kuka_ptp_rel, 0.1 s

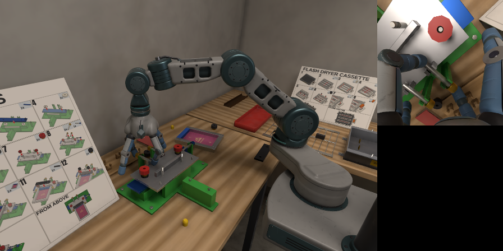R joints 38 -75 47 60 -7 76 44, 571 204 91, -5 0 -100, 100 0 -5, 66, tips 0 -43 156, 98 0 156, 0 43 157, -98 0 156. Torso joints 585. Base. Camera 78 683 551, 50 -75 -44, -82 -57 5

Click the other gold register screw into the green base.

GRIP(68.2)
SET_thumb({thumb_x 0.0, thumb_y -5.1, thumb_z 0.6})
SET_middle({middle_x 0.0, middle_y 6.8, middle_z 1.1})
